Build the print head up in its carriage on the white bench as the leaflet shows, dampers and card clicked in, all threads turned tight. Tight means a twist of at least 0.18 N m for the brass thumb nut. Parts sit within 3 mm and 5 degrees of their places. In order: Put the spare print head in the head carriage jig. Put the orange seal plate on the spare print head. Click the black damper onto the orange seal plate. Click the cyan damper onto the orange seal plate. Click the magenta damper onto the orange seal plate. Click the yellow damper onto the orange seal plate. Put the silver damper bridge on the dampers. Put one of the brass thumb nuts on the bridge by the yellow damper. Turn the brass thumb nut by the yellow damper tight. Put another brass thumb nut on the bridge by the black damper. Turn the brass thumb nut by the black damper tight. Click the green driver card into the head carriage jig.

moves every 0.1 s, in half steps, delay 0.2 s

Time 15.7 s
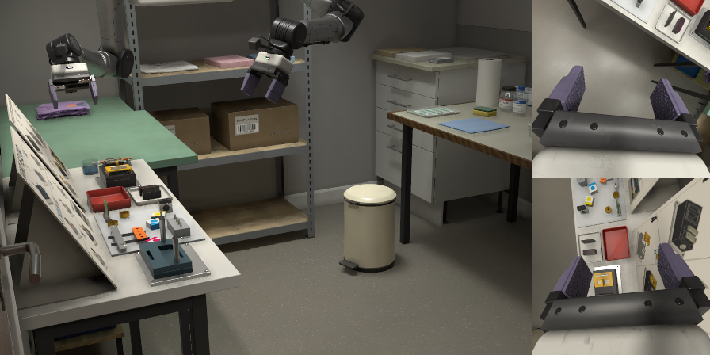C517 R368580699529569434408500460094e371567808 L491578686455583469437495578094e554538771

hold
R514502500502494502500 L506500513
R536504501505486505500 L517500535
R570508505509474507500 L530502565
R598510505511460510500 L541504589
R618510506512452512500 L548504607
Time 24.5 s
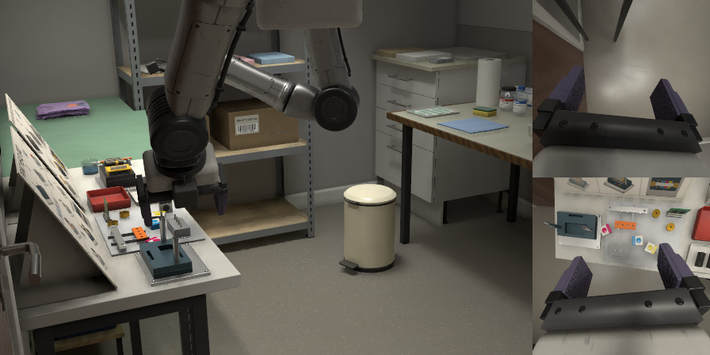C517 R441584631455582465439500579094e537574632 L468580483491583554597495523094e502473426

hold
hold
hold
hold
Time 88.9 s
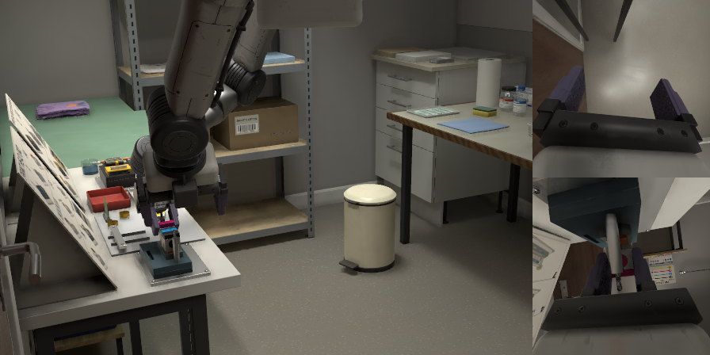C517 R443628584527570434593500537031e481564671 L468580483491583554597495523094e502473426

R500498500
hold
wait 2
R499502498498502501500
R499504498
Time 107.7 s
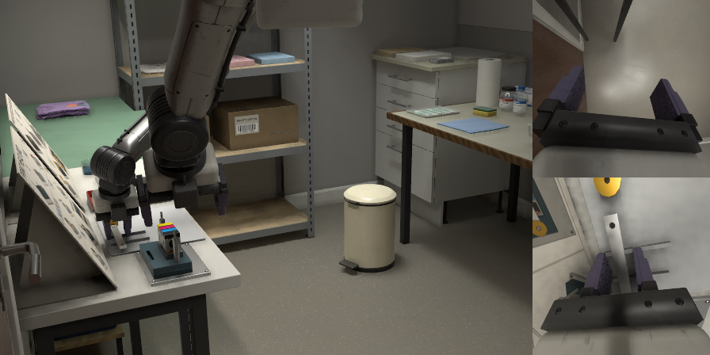C517 R409641615490596526593500537033e459556657 L468580483491583554597495523094e502473426

hold
hold
hold
hold
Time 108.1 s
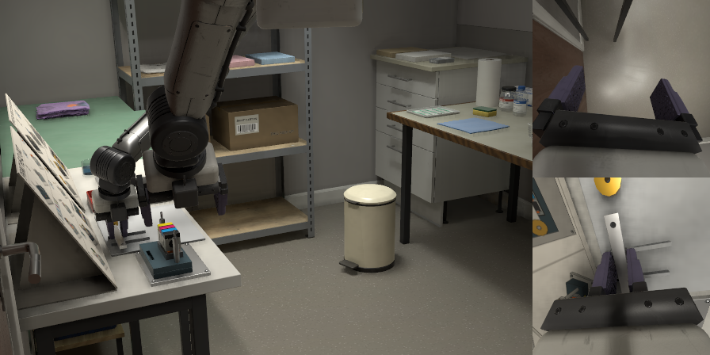C517 R409641615490596526593500537016e459556657 L468580483491583554597495523094e502473426

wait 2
R502474499
R504446496496498502500
R512416483488496508500
R530402465477494512500
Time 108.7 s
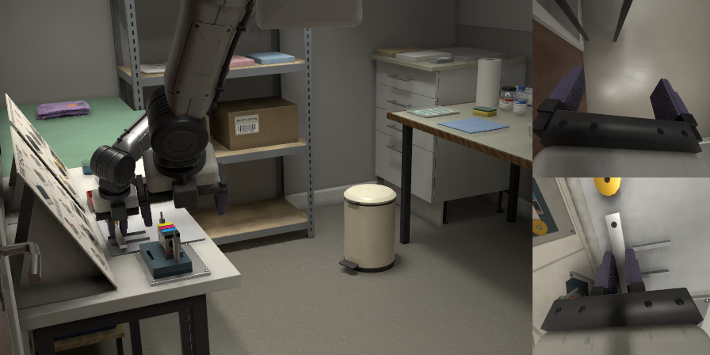C517 R409640615490596526593500537015e459556658 L469580483491583554597495523094e502473426

R552406438462492519500
R573418419461490520500
R596444410492498502500
R604462408530506483500
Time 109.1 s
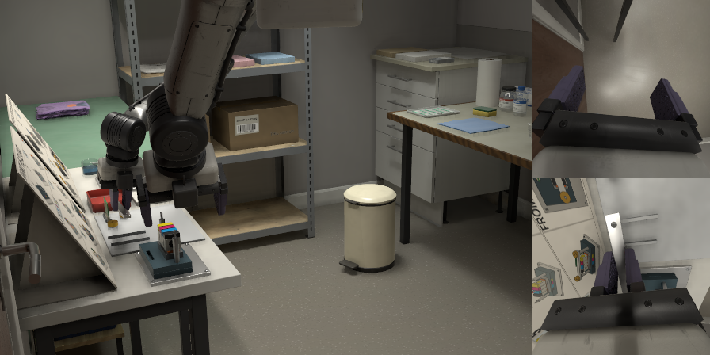C517 R414621608481598510591514540015e463553671 L468580483491583555597495523094e502473426

R599476411540510478500e478530388
R587486423530506485500
R560502450516504492500
R536514469
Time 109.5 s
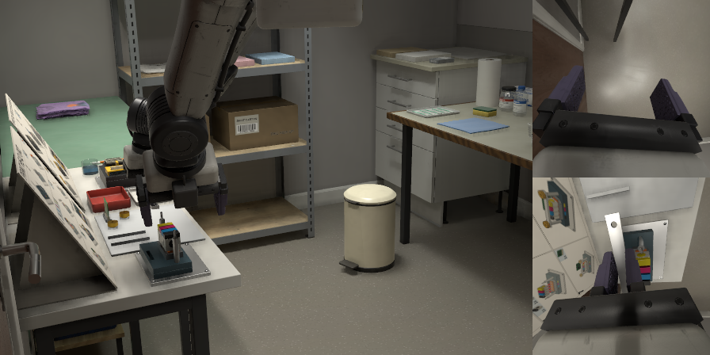C517 R435612590486597519592506539015e464558660 L468580482491584554597495523094e502473425

R513528487
R506534495
R502526499
hold
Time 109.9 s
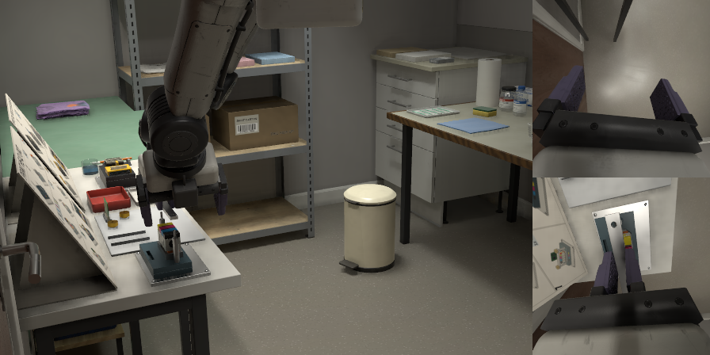C517 R443614583489596526593500538015e465562651 L468580483491583554597495523094e502473426

hold
hold
R500502500
R499504498
R499508498
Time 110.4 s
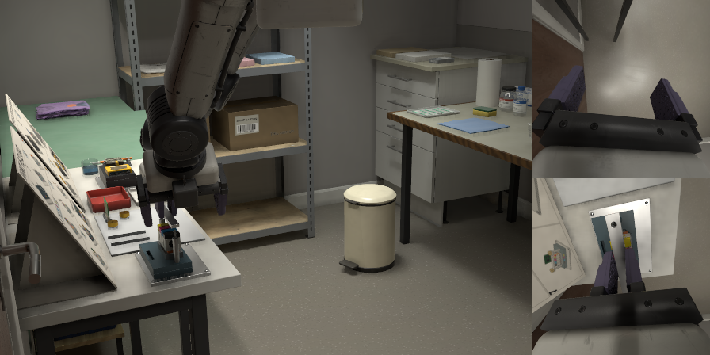C517 R444617583489596526593500538015e466562650 L468580483491583554597495523094e502473426

R499508498
R500510500
R500510500
R500510500
